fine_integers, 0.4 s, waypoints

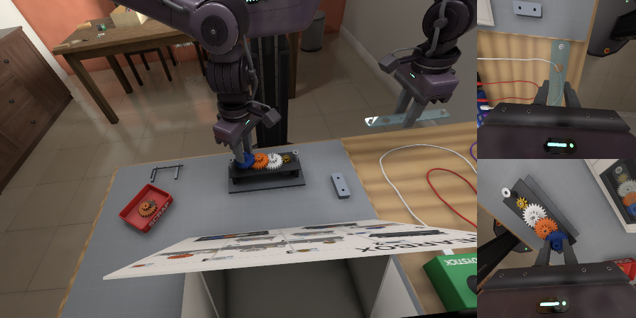R 452 -83 113, 0 0 -100, 84 -54 0, 24. L 397 287 140, 0 -1 -100, -100 -8 0, 29. Base. Camera 831 -26 523, -66 -13 -74, -3 99 -14
45176,-8322,11338,-27558,-14985,19,2389,39749,28726,13979,23109,-21233,65,2929,0,0,0

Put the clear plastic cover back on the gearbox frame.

45032,-10930,13592,-22597,-21791,23,2389,39732,28725,14002,23116,-21237,60,0,-25,19,-2
